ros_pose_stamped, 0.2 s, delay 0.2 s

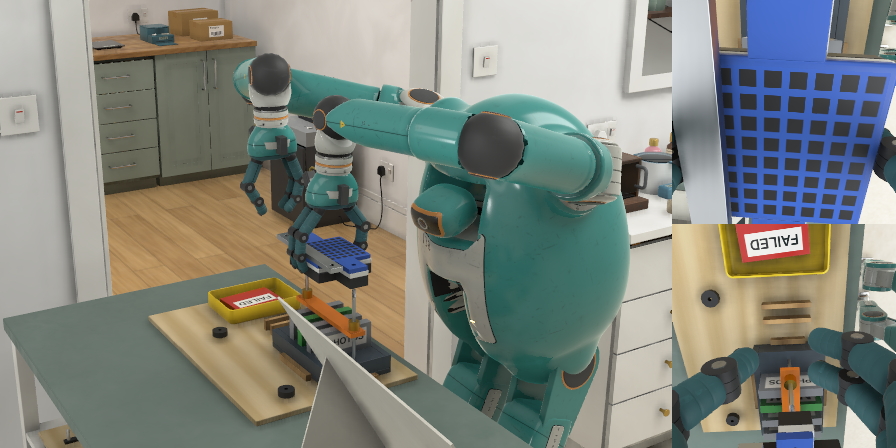R 415 -145 240, -1 0 -100, -100 1 1, 30, tips 0 -24 145, 12 23 146, -12 23 146. L 412 41 199, 5 -1 -100, -100 3 -5, 95, tips 0 58 146, 12 -54 146, -12 -54 146. Base. Camera 1219 1401 797, -49 -81 -32, -86 52 0
right_pose: {position: {x: 0.4150, y: -0.1453, z: 0.2402}, orientation: {x: 0.704, y: -0.710, z: -0.005, w: 0.002}}
right_gripper: {position: 0.0302}
right_thumb: {thumb_x: 0.0000, thumb_y: -0.0244, thumb_z: 0.1452}
right_index: {index_x: 0.0115, index_y: 0.0231, index_z: 0.1464}
right_middle: {middle_x: -0.0115, middle_y: 0.0226, middle_z: 0.1462}
left_pose: {position: {x: 0.4120, y: 0.0415, z: 0.1989}, orientation: {x: -0.697, y: 0.716, z: -0.021, w: 0.017}}
left_gripper: {position: 0.0952}
left_thumb: {thumb_x: 0.0000, thumb_y: 0.0580, thumb_z: 0.1456}
left_index: {index_x: 0.0115, index_y: -0.0545, index_z: 0.1465}
left_middle: {middle_x: -0.0115, middle_y: -0.0542, middle_z: 0.1465}
base: {forward: 0.0000, left: 0.0000, turn_left: 0.000}

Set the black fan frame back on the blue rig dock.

right_pose: {position: {x: 0.4149, y: -0.1452, z: 0.2402}, orientation: {x: 0.704, y: -0.710, z: -0.005, w: 0.002}}
right_gripper: {position: 0.0303}
right_thumb: {thumb_x: 0.0000, thumb_y: -0.0245, thumb_z: 0.1451}
right_index: {index_x: 0.0115, index_y: 0.0232, index_z: 0.1463}
right_middle: {middle_x: -0.0115, middle_y: 0.0227, middle_z: 0.1461}
left_pose: {position: {x: 0.4132, y: 0.0425, z: 0.1895}, orientation: {x: -0.701, y: 0.713, z: -0.018, w: 0.014}}
left_gripper: {position: 0.0805}
left_thumb: {thumb_x: 0.0000, thumb_y: 0.0450, thumb_z: 0.1465}
left_index: {index_x: 0.0115, index_y: -0.0454, index_z: 0.1469}
left_middle: {middle_x: -0.0115, middle_y: -0.0440, middle_z: 0.1475}
